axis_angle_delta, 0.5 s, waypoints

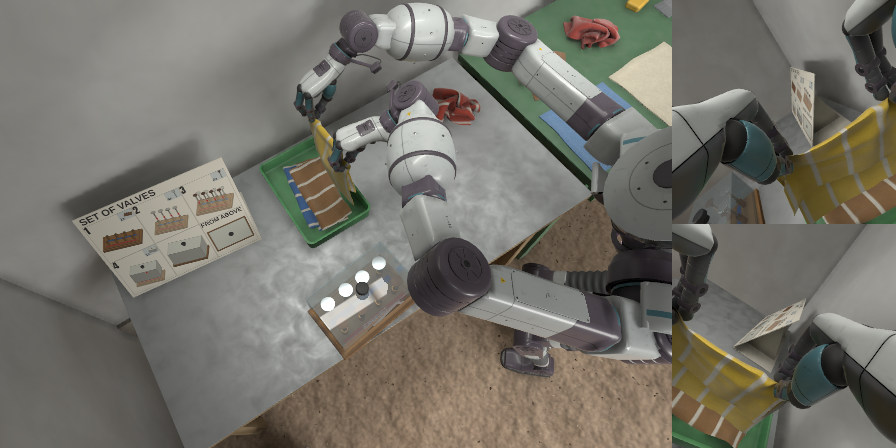R 955 -197 269, 17 20 -96, 66 71 26, 0, tips 21 46 154, 29 65 155, 5 62 154. L 833 -62 270, 29 20 -94, -75 -56 -35, 0, tips 21 -47 154, 27 -65 155, 7 -63 154. Base. Camera 611 542 1268, 17 -39 -91, -96 -27 -6

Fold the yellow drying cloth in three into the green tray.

right position: 0.4 0.6 -1.2; rotation: -0.88 0.48 0.04 0.6; thumb: 0.3 3.3 -1.4; index: -0.1 -2.2 -1.0; middle: 0.1 -0.9 -0.5
left position: 0.5 0.6 -1.1; rotation: -0.19 0.97 0.16 1.6; thumb: 0.4 -3.2 -1.3; index: 0.2 2.2 -1.0; middle: 0.0 0.7 -0.4
base: 0.0 0.0 0.0
